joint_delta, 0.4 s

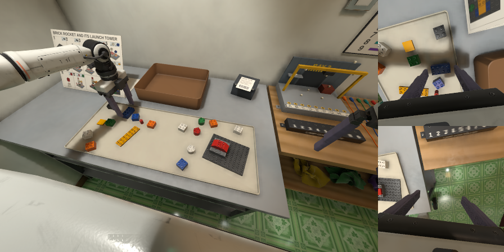R joints 77 71 -63 112 -88 106 -123, 400 -359 167, 0 0 -100, -29 -96 0, 128. L joints 90 57 -100 73 -87 80 -79, 524 433 48, 0 0 -100, 100 -8 0, 80. Torso joints 317. Base. Head 14 52. Camera 143 19 499, 60 15 -78, 25 -97 0

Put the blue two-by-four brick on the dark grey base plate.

L486497498497496484501500 B500500500
